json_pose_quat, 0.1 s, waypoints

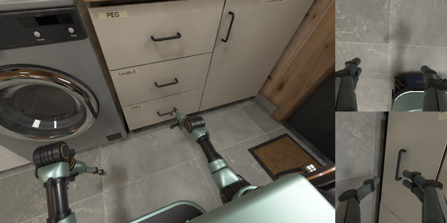R 630 -260 265, 75 8 -66, 64 17 75, 50, tips 0 -34 146, 12 33 147, -12 33 147. L 432 237 295, 0 0 -100, 0 -100 0, 126, tips 0 75 145, 12 -74 147, -12 -74 147. Base. Head -20 48. Camera 126 -27 949, 63 -23 -74, -34 -94 0
{"right": {"position": [0.630, -0.260, 0.265], "rotation": [0.292, 0.575, 0.705, 0.293], "gripper": 0.050, "thumb": [0.000, -0.034, 0.146], "index": [0.012, 0.033, 0.147], "middle": [-0.012, 0.033, 0.147]}, "left": {"position": [0.432, 0.237, 0.295], "rotation": [0.001, -1.000, 0.000, 0.001], "gripper": 0.126, "thumb": [0.000, 0.075, 0.145], "index": [0.012, -0.074, 0.147], "middle": [-0.012, -0.074, 0.147]}, "base": [0.000, 0.000, 0.000], "head": [-0.348, 0.838]}

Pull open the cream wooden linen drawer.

{"right": {"position": [0.648, -0.252, 0.263], "rotation": [0.309, 0.605, 0.666, 0.307]}, "head": [-0.355, 0.833]}
